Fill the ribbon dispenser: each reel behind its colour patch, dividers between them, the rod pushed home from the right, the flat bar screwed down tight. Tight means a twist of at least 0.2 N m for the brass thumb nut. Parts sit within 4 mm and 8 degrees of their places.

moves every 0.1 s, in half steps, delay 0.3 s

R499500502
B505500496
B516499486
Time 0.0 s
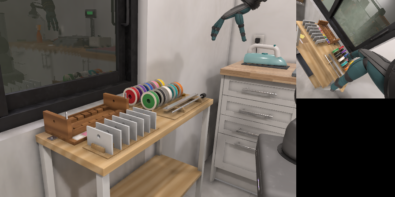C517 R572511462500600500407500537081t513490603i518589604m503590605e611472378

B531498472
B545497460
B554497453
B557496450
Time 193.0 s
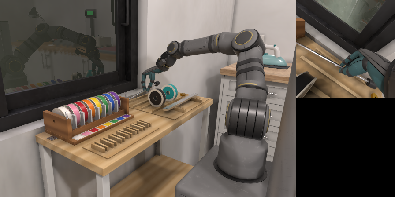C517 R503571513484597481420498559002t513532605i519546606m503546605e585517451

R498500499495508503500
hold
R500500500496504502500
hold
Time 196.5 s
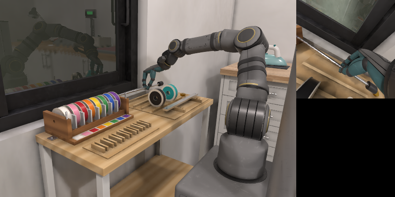C517 R503569511479595478425499566002t514532605i517546606m504545605e586514448

hold
hold
hold
R500500500500498500500t501513495m500497499
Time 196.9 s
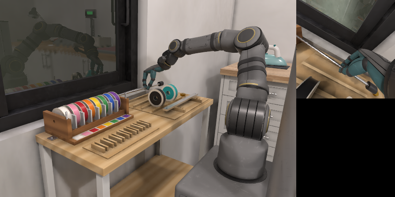C517 R504569511479595478425499566002t514532605i517546606m504545605e586515448

R499502502
R499504502499496502500
R497504503499494502500
R497506503499492502500
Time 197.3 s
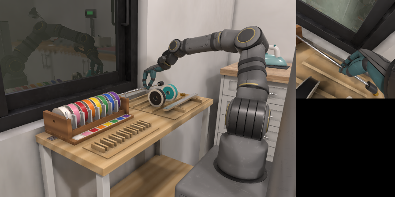C517 R504569511479595478425499566002t514532605i517546606m504546605e586515448

R497506503500492500500
R497506503500490500500
R497506503500490500500
R497506503500490500500
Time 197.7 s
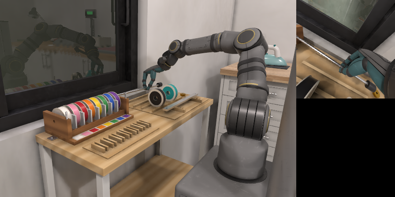C517 R503570512479595477423499564002t514532604i517546606m504546605e587516450

R499506504500492500500
R499506502500494500500
R499504502
R499502502499496502500
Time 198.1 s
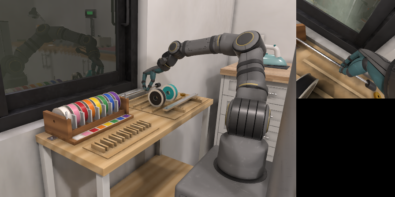C517 R503571512480595476420499560002t513532604i517546606m504546605e587518452

hold
hold
hold
hold
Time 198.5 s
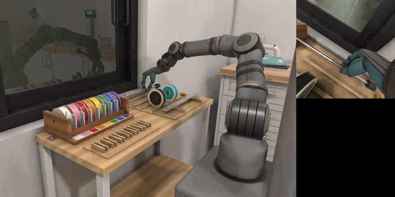C517 R503572512481595475418499557002t514532604i517546606m504546605e587520453

hold
R500498500501502498500
hold
hold
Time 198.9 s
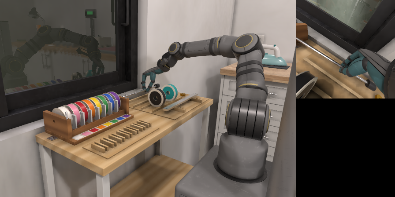C517 R503572512481595474418498557001t514532604i517546606m504546605e587520453

R500500500501504498500
hold
R498500499501506498500
R498498499503506500500
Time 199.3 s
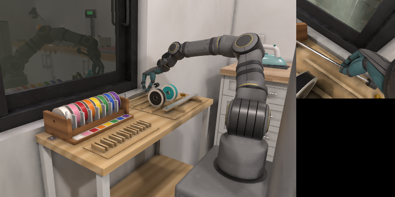C517 R503572512481595475418499557001t513532604i517546606m504546605e587520453

hold
R500498500503504500500
R500498500501504498500
R500500500501504498500
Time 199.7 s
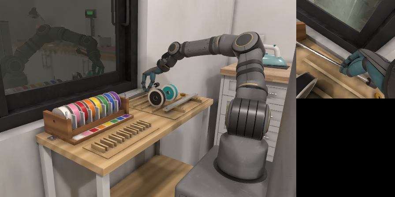C517 R503572512481595476420499559001t513533604i517546606m504546605e586519452

R500500500501504498500t501512496
hold
hold
hold
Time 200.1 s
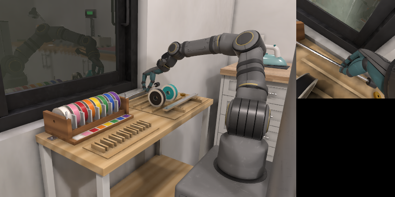C517 R503572512481596478421498561001t513533604i517546606m504546605e586517451

hold
hold
R500498500500502500500
R500498500499502502500m500498499
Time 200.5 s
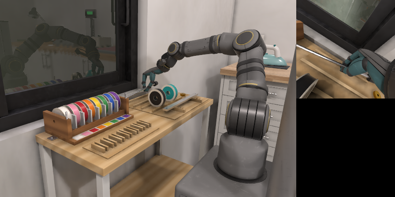C517 R503572512481596478422498562000t512536603i517543605m504543604e586517451

R500500500499504502500
R500500500497504503500
R500500500496506502500
hold
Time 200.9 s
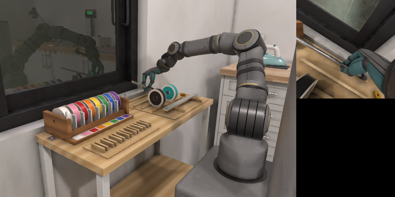C517 R503572512481596478422498563000t512536603i517543605m504543604e586517451

R502500501497506500500
hold
R502500501499504502500
R499500502497504503500
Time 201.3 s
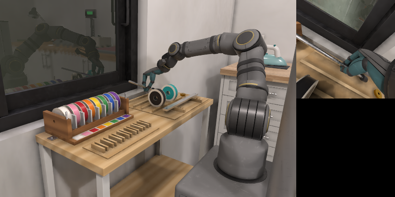C517 R503572512479595477424499565000t512536603i517543605m504543604e586517450

hold
hold
hold
hold
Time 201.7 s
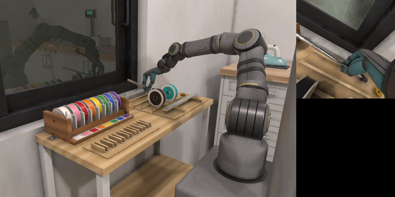C517 R503572512478595477425499566000t512536603i517543605m504543604e587517450

hold
R502500501501500498500
hold
R500502503503498497500
R502502504505496497500
R501502506507496495500
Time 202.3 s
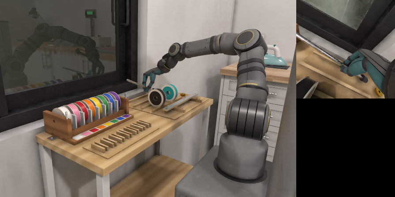C517 R503572512477595477426499567000t512536603i517543605m504543604e587517450

R502502507507496495500
R501502506507496495500
R502502504507496495500
R502502504507496495500
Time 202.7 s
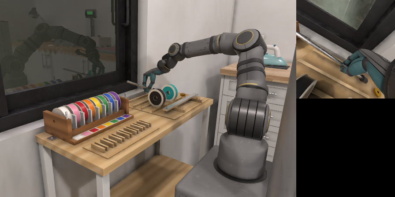C517 R503573513479596479425498566000t512536603i517543605m504543604e586517450

R502502504505496497500
R502502504505496497500
hold
R500500503
